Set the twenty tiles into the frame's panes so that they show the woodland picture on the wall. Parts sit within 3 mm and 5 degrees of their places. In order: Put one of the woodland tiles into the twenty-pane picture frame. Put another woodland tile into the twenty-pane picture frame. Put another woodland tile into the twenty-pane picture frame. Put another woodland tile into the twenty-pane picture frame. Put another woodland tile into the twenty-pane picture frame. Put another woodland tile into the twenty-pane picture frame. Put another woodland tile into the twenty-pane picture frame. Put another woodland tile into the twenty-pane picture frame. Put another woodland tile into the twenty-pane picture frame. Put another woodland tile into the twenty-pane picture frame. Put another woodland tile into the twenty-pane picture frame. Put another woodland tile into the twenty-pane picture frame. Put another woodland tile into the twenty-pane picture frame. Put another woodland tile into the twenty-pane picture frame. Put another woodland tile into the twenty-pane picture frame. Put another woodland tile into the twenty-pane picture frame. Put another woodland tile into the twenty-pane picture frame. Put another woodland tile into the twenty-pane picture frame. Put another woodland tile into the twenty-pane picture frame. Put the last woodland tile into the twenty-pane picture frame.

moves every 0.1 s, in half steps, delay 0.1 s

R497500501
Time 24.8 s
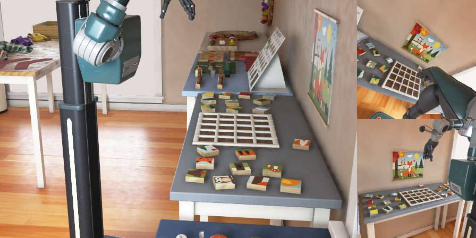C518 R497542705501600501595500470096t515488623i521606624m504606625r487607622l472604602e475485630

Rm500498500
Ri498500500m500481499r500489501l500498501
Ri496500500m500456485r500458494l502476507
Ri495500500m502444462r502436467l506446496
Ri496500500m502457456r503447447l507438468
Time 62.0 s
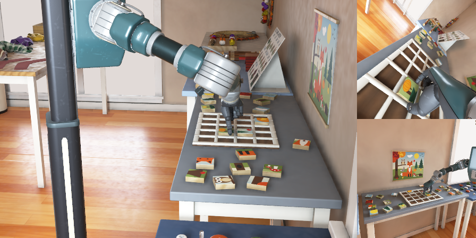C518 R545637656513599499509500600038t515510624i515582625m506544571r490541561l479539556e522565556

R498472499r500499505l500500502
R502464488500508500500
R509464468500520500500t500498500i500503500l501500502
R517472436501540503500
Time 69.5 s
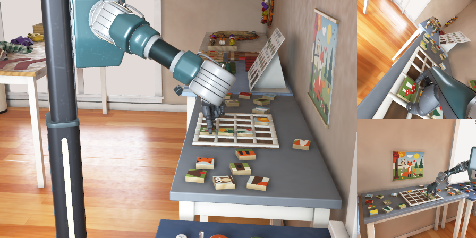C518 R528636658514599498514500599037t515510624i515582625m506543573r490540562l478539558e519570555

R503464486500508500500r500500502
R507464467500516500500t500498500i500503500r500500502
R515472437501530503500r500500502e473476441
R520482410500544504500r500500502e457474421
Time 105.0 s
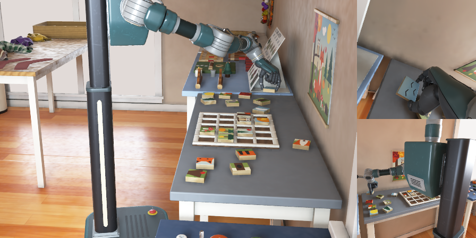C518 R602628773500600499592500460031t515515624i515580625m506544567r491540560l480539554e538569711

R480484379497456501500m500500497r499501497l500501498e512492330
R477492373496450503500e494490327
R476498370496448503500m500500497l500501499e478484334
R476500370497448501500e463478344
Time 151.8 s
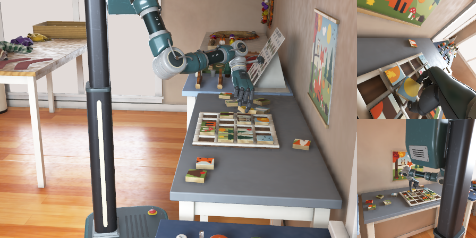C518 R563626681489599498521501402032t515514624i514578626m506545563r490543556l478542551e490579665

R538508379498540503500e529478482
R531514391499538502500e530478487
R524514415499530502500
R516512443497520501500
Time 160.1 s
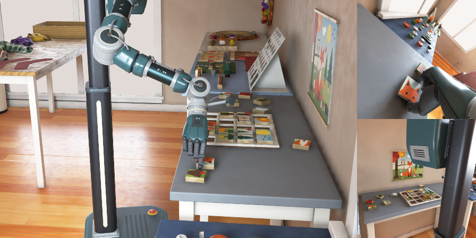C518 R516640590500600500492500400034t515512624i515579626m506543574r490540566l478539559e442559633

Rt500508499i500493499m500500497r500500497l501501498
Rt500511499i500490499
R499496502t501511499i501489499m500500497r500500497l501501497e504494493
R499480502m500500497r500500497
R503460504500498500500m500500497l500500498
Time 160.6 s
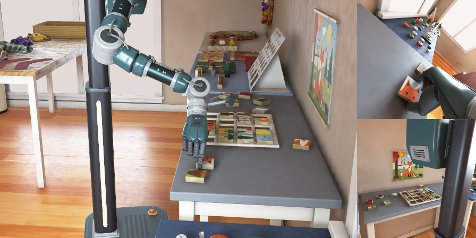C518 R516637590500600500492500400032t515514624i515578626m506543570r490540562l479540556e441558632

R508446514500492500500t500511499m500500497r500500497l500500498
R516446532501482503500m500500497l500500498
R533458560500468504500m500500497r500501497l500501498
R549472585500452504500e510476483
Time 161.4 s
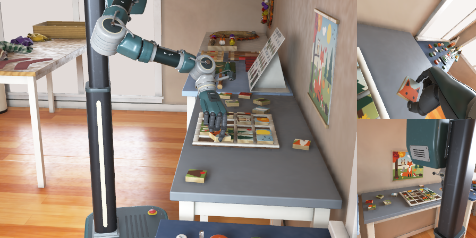C518 R535626622495600496553499415032t515514624i515578626m506544563r490541557l478542552e445550626

R564500616498434503500
R563498617498436503500m500501499r500501499
R563500617498436503500
R561502617496436503500
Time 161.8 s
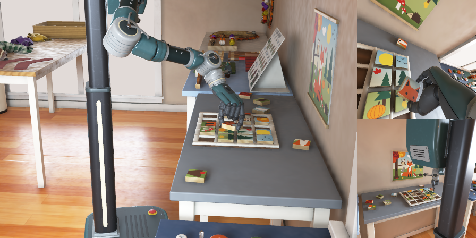C518 R547626643494599492583500444032t515514624i515578626m506545563r490542556l478542551e457552626

R558508610497438501500
R552514600497444501500
R540516580498456499500
R528512557498468499500
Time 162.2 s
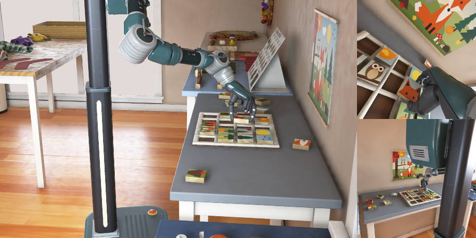C518 R558629663497599486598500481032t515514624i515578626m506545562r490542556l478542551e467559631

R513508530500484500500
R503502511501494498500
hold
hold
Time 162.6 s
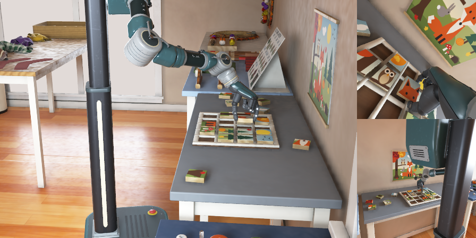C518 R560630667499599486599500489032t515514624i515578626m506545562r490542556l478542551e469560632

R499498502
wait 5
R496498500
hold
hold
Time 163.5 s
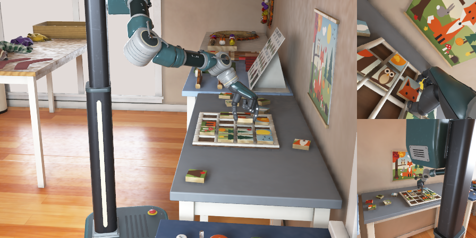C518 R560630666499599486599500489032t515514624i515578626m506545562r490542556l478542551e469560632

hold
R496500507492500502500
R496502511486500501500
R498512512488500500500
R497522505e505508507
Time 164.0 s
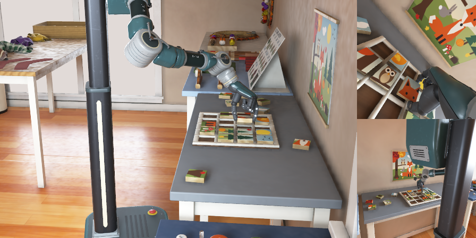C518 R560630667498598480599500489032t515514624i515578626m506545562r490542556l478542551e470563634

R497524501
R497520501
R497514505
R498506508t501508499i500492499
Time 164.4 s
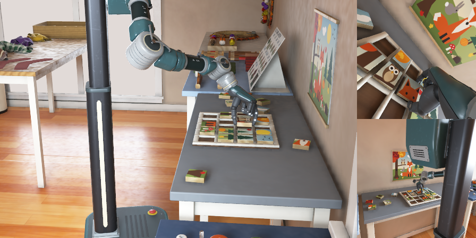C518 R560635668498598479599500488032t515514624i515578626m506545562r490542556l478542551e470564636

R498500508t500503500i500497500
R498500508t500499500i500501500
Rt500499500
Rt500498500i500502500
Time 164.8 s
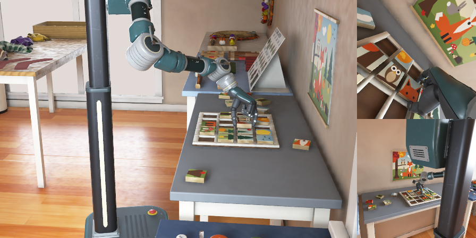C518 R560636669498598479599500488034t515513624i515580626m506545562r490542556l478542551e470565637

Rt500497500i500502500
Ri500503500
Rt500499500m500499502r500499502l500499501
Rm500499505r500500503l501498503
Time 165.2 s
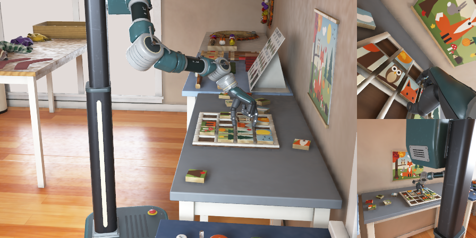C518 R560636669498598479599500488038t515510624i515582626m506545562r490542556l478542551e470565637

Rm500499506r500499504l501497504
Rm500500506r500499507l501499505
R497496501m500500506r500499505l500499503
R497484501m500500505r500499504
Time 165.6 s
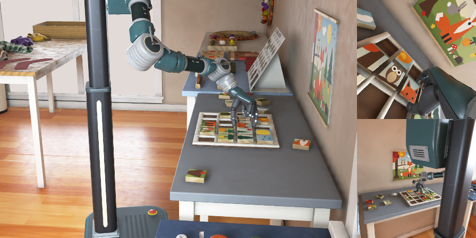C518 R560636669498598479599500488038t515510624i515583626m506544569r490541562l479539556e470565636

R501472503500498500500m500500504r500500502l500500502
R506466517503492499500r500500502
R514466536504482500500t500498500i500502500
R529474567507466499500l500500502
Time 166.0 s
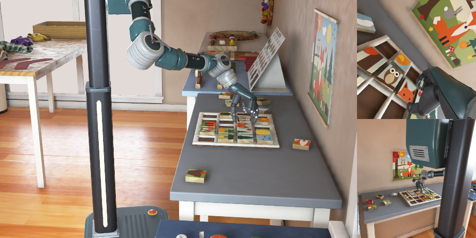C518 R561630672499598481600500495038t515510624i515583626m506544574r490540565l478539558e472563635

R543482595509452500500t500498500
R552490616512442502500
R557492623514436503500l501500500
R560496627514434503500
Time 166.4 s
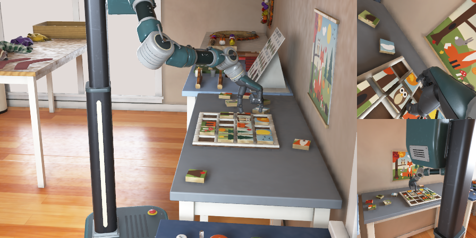C518 R571628691503599487596501529040t515509624i515585626m506544574r490540566l478539560e486564640

R558500626513434505500
R554508617510440506500
R548514602509448505500
R536514580507460504500
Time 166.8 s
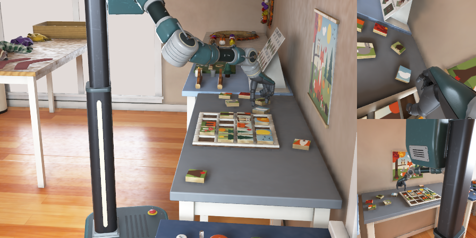C518 R584629716502600496573501568041t515508624i515585626m506544574r490540566l479539559e505564653

R524510555505472503500
R509506528503484502500
R500502512
hold
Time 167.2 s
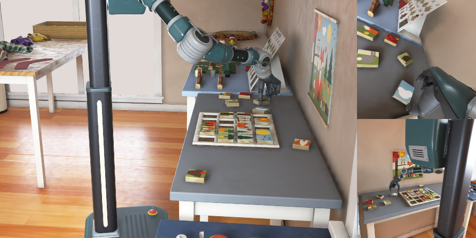C518 R589631726499600500560500580041t515508624i515585626m506544574r490540566l479539559e511563660

hold
hold
R498522499
R497544496t500503500i500498500
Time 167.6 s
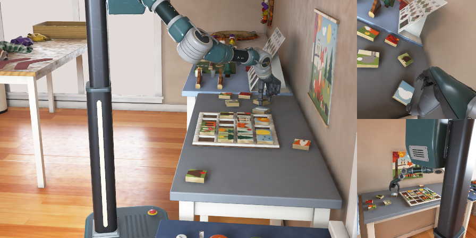C518 R589632726500600500560500580041t515508624i515585626m506544574r490540566l479539559e511564661

R495544497t500505500i500496500
R497526501
R497512501t500504500i500496500
R497504501t500504500i500495500
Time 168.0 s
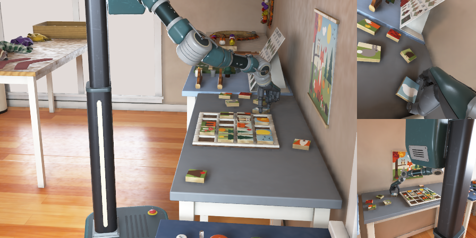C518 R589640726499600500560500580035t515512624i515581626m506544574r490540566l479539559e511566664

R497500501i500495500
Rt501500500i500499500
Rt501505499i501495499m500500499r500500499l500500499
Rt501509499i501491499m500500497r500500497l500500497
R497496501t500510499
R497480501t500511499i501489499m500500497r500500497
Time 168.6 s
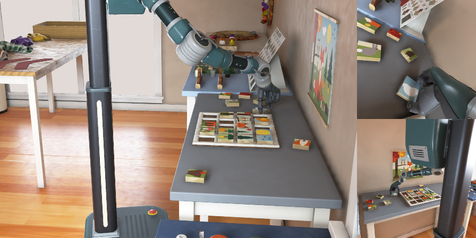C518 R589640726500600500560500580032t515514624i515579625m506544572r490540564l479539558e511566664

R498460499501502498500m500500497r500500497l501501498
R497446485499508497500m500500497l501501498
R491444467498516499500m500500497r500500497l501501498
R484456434497532498500m500500497r500500497l500500498
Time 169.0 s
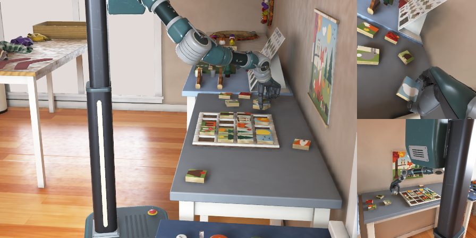C518 R588632723501600500563500578032t515514624i515579625m506544569r491540561l479540555e509563657

R479472406496548495500
R475486385494558494500m500500497r499501497l500500498
R474494378493562496500
R476498374492564498500
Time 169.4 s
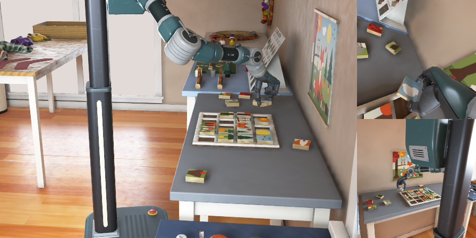C518 R584626702503600495586499551032t515514624i515579625m506544565r490541558l479540553e495561643

R475502376492564498500m500501498r500501499l500501499
R477510382491560500500
R478518392491554500500e463496480
R483518415493544501500t501511499r500502499l500501499
